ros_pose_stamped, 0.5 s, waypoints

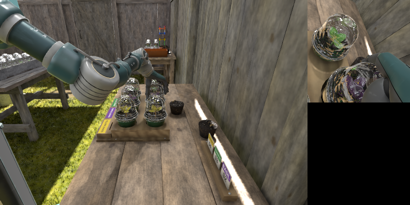R 598 74 137, 3 -5 -100, 91 42 1, 89, tips 15 -7 123, 22 98 125, 4 96 125, -13 91 122, -28 91 108. Base. Camera 312 -680 470, 31 85 -43, 94 -35 -1
pose: {position: {x: 0.5982, y: 0.0743, z: 0.1374}, orientation: {x: 0.538, y: 0.842, z: -0.013, w: 0.026}}
gripper: {position: 0.0888}
thumb: {thumb_x: 0.0150, thumb_y: -0.0068, thumb_z: 0.1235}
index: {index_x: 0.0216, index_y: 0.0976, index_z: 0.1248}
middle: {middle_x: 0.0038, middle_y: 0.0963, middle_z: 0.1249}
ring: {ring_x: -0.0127, ring_y: 0.0905, ring_z: 0.1216}
little: {little_x: -0.0280, little_y: 0.0914, little_z: 0.1084}
base: {forward: 0.0000, left: 0.0000, turn_left: 0.000}

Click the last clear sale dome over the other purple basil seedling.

pose: {position: {x: 0.5982, y: 0.0743, z: 0.1214}, orientation: {x: 0.539, y: 0.842, z: -0.014, w: 0.028}}
gripper: {position: 0.0865}
thumb: {thumb_x: 0.0149, thumb_y: -0.0062, thumb_z: 0.1234}
index: {index_x: 0.0215, index_y: 0.0976, index_z: 0.1248}
middle: {middle_x: 0.0037, middle_y: 0.0963, middle_z: 0.1249}
little: {little_x: -0.0279, little_y: 0.0914, little_z: 0.1089}
